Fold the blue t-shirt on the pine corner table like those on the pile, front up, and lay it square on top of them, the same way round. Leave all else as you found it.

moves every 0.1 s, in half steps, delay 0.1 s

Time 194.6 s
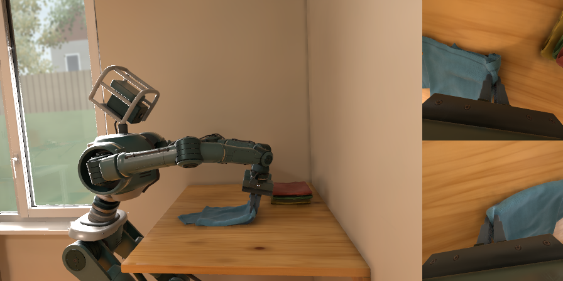C506 R536601544480597511403479511006e484534499 L540603577477597494597522486007e501545635

hold
hold
hold
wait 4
R502504499501500502500 L504504500
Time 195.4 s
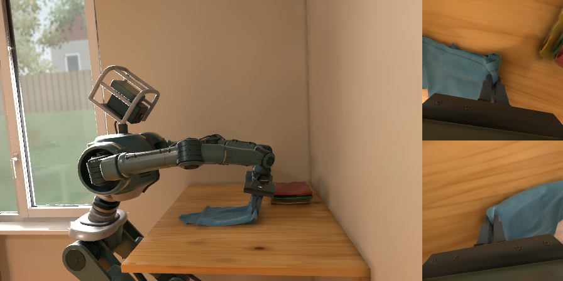C506 R536601544481598511403479511006e484535499 L540603577477597494597522486007e501545635

R504510500 L506508500501500502500
R506516500502498504500 L510512498500502504500
R506516500502500504500 L510512498
R506514500502500504500 L510512498
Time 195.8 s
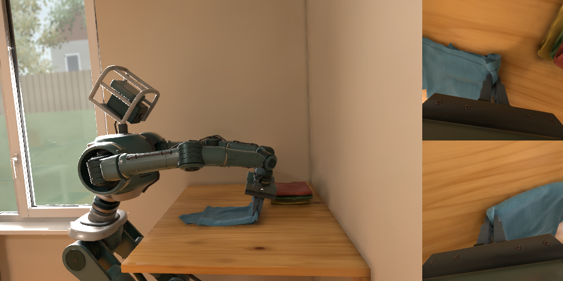C506 R538603544479597511403477510006e485537501 L542605577476597494596523485007e501546633

R506512500 L509510501501500502500
hold
L502502499
hold
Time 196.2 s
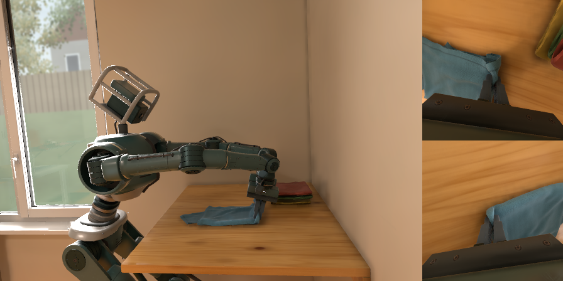C506 R539605544477597512403476510006e485539503 L543607577475597495596524485007e502548630

hold
R500502500500500500520 L500500500500500500519
hold
hold
hold
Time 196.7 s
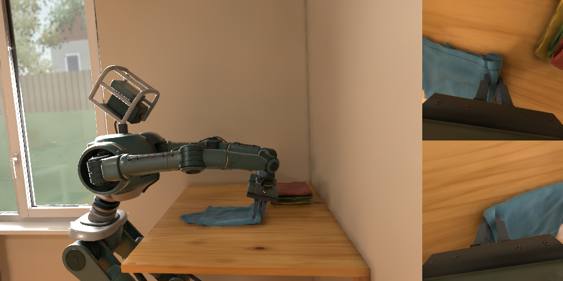C506 R539606544478597512403476510019e485539503 L543607577475597495596524485021e502548630

hold
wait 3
R506498500498500496500 L506500500500500494500
R513498499498500490500 L512500497499500487500
R516496497498502486500 L514498498498498486500
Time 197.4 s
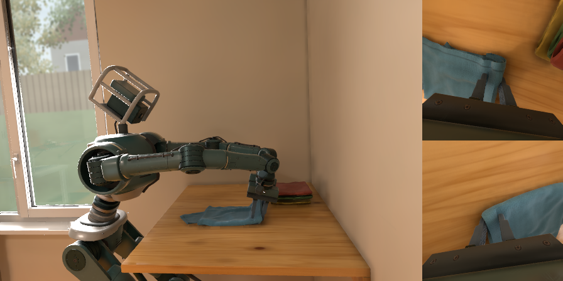C506 R539605544478597512403477511026e485539503 L544607577476597494596523485026e502548630

R518496497497502484500 L516496497497498484500
R522496495497502482500 L521496498497498482500
R523496497498502479500 L525496498499498481500
R527494497498502479500 L527496497499498481500
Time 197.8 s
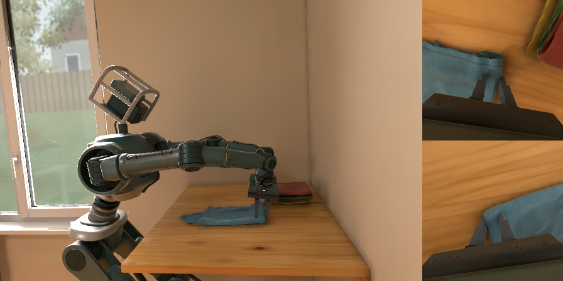C506 R543605543490599510401489512026e484536500 L547606576488599493598511486026e501546634

R526494495497502482500 L526494495498500479500
R523492497497502484500 L523492497497500482500
R514486498497500484500 L514486498497498484500
R506474500499500487500 L506474500497498488500e498478516
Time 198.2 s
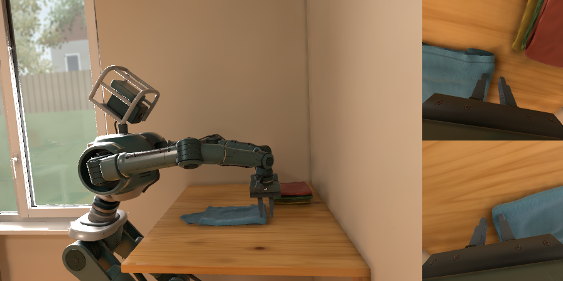C506 R548603542505600508401504514026e483533498 L553605576503600491599495487026e501545637

R500462500500500494500 L498462501
R496452500500502496500 L494452500500500496500
R492452501 L491452499
R494468502499500498500 L496468500499500498500
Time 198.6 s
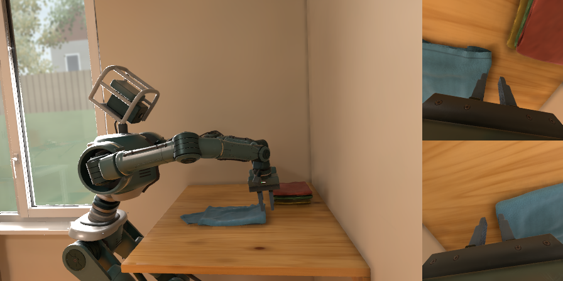C506 R548595542511599507401510514026e481527495 L553596576509599490599490488026e500539639

L498488501
hold
hold
R483500505500492500507 L501500502500508500503
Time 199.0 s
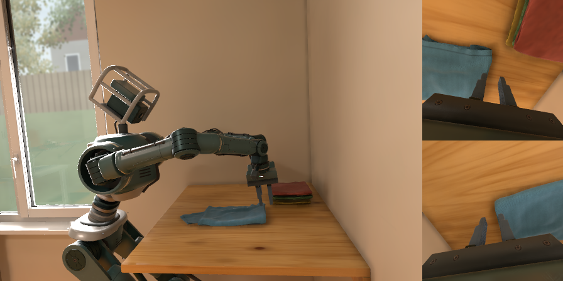C506 R548592543511599507401510514026e481526495 L552594576509599490599489488026e500539640

R466500512498482501500e491482489 L500500506500516500500
R458498518498478501500 L501500508502522499500
R455498521496476502500 L501500508502524499500
R451500523496474502500 L501500508501526497500
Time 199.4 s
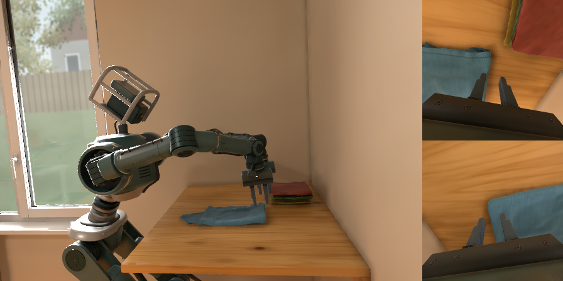C506 R541592545510599507401510502033e479522493 L553593577508599489596489476029e500539641

R449500524496472502500 L499502509499528498500
R446500527496470502500 L499500509500530500500
R446500527496470502500 L499500509500530500500e500494504
R447498529496468502500 L500500511501532497500e498496510
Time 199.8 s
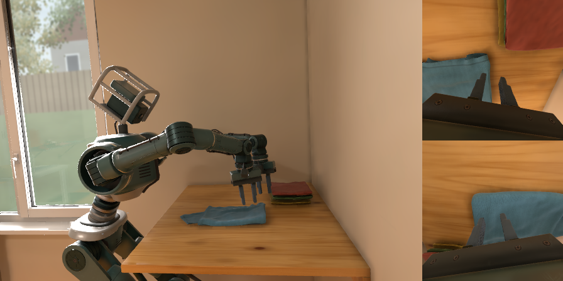C506 R529592550508600506402509480033e478520491 L553594579506599488589489456029e500540643

R446498531497466503500 L500500511501534497500e498500510
R446500531497466503500 L498502510502534499500
R448500531496464502500 L499500507500534500500
R452500531496464502500 L499500507500536500500
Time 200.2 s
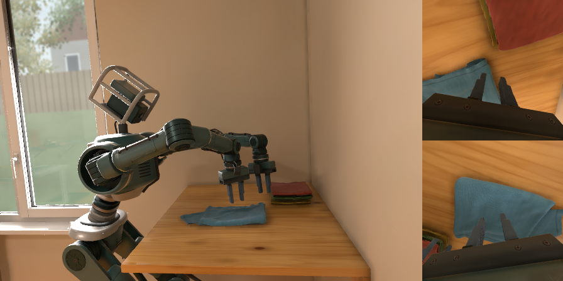C506 R519592556506600505409507460033e478518491 L552594581505599487577488438029e500540644

R455500532494464502500 L498502510502538499500
R458502533496464502500 L498504510501536497500
R458504535496462502500 L497502508499536498500
R462506538499462503500 L498504505498536496500
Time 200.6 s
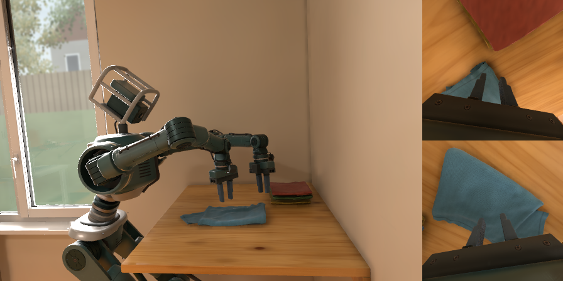C506 R510592562504600503423505437033e478517494 L552594582502599486558487419029e500541645

R465510541499464503500e506500530 L498506505498536496500
R470514541498466501500e508504534 L498508505498534496500
R472516542498466501500e510510535 L496510506498534496500
R477518542498466501500 L496512506498532496500
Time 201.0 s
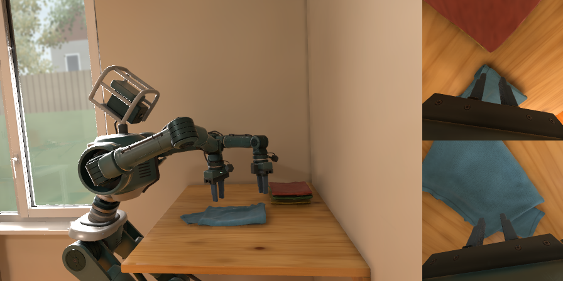C506 R502594571502600502443503418033e480518500 L551595584501599484534485407029e499543647

R479518543498468501500 L498514505497532497500
R483518542498470501500 L498514505497530497500
R486518539498472501500 L497514503498528496500e498502505
R487518536498474501500 L494514502499526498500
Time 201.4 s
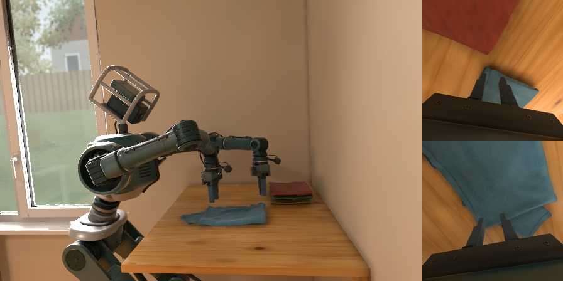C506 R497598580501600501464501407033e482521509 L551598585499598482511482402029e499545648

R491516534500476500500 L496512502499524498500
R492516534501478502500 L497512503499522498500
R495514528501480502500 L497512503498520496500
R496508517500488500500 L498508501499512498500
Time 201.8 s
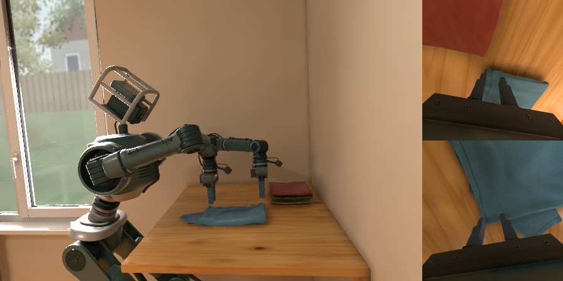C506 R495602587500600501481501402033e483525516 L550600585498598482493482402029e499546649

hold
hold
hold
R500502500
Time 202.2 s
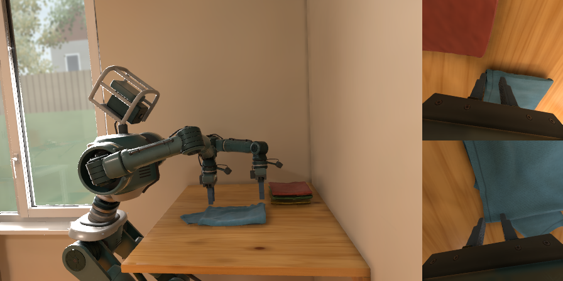C506 R495603589500600501487501401033e484526518 L550602585498598482487481403029e499546649

R500504500 L498504501
R500508500 L496508500
R500508500 L496512500
R497508499498500501500 L496512502498500501500
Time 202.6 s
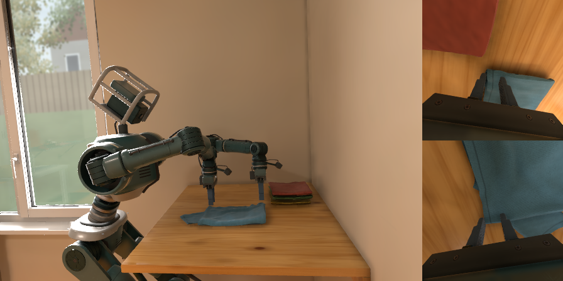C506 R495604589500600501487501401033e484526518 L549603585498598482488481403029e498547650

R497508499 L496512502
R498510501 L498510501
R500510500 L497510499
R500510500 L499512498
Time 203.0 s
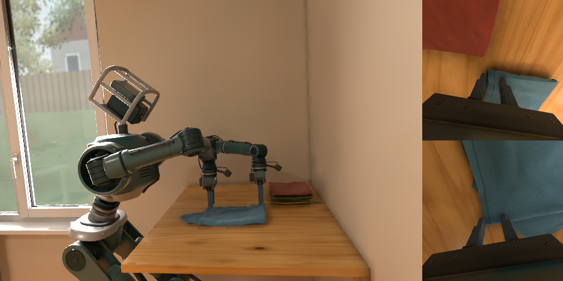C506 R494606589500600500487500401033e484527518 L549605586497598481488481403029e498548650

R500508500 L500512500
R500508500 L500512500
R500510500499498498500 L500512500
R500510500 L500512500
